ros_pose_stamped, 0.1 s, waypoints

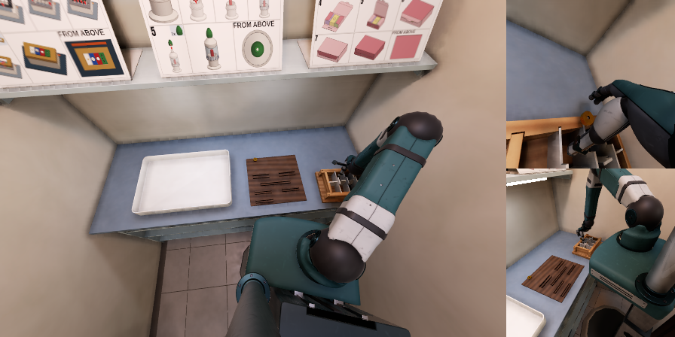R 566 -233 97, 4 -1 -100, 89 -45 4, 93, tips 15 -7 124, 24 101 125, 7 101 125. Base. Camera 4 185 964, 47 9 -88, 18 -98 0
pose: {position: {x: 0.5663, y: -0.2328, z: 0.0966}, orientation: {x: 0.851, y: 0.524, z: 0.013, w: 0.014}}
gripper: {position: 0.0930}
thumb: {thumb_x: 0.0149, thumb_y: -0.0070, thumb_z: 0.1241}
index: {index_x: 0.0241, index_y: 0.1011, index_z: 0.1254}
middle: {middle_x: 0.0068, middle_y: 0.1009, middle_z: 0.1249}
base: {forward: 0.0000, left: 0.0000, turn_left: 0.000}

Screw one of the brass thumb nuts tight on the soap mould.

pose: {position: {x: 0.5663, y: -0.2328, z: 0.0968}, orientation: {x: 0.851, y: 0.524, z: 0.013, w: 0.014}}
gripper: {position: 0.0935}
thumb: {thumb_x: 0.0150, thumb_y: -0.0074, thumb_z: 0.1240}
index: {index_x: 0.0240, index_y: 0.1006, index_z: 0.1254}
middle: {middle_x: 0.0067, middle_y: 0.1002, middle_z: 0.1255}
base: {forward: -0.0005, left: 0.0000, turn_left: 0.000}
